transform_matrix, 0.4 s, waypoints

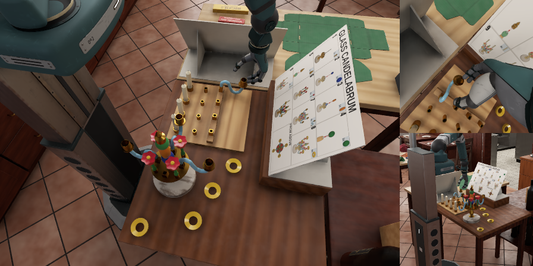R 468 274 154, -61 1 -79, 79 -2 -61, 54, tips 15 12 124, 24 81 125, 7 82 125. Base. Camera 474 -380 799, -15 50 -86, 98 21 -5
matrix: 0.017 0.794 -0.607 0.468 1.000 -0.016 0.006 0.274 -0.005 -0.607 -0.794 0.154; gripper: 0.054; thumb: 0.015 0.012 0.124; index: 0.024 0.081 0.125; middle: 0.007 0.082 0.125
base: 0.000 0.000 0.000

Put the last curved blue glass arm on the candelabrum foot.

matrix: 0.001 0.799 -0.602 0.469 1.000 0.001 0.003 0.283 0.003 -0.602 -0.799 0.148; index: 0.024 0.082 0.125
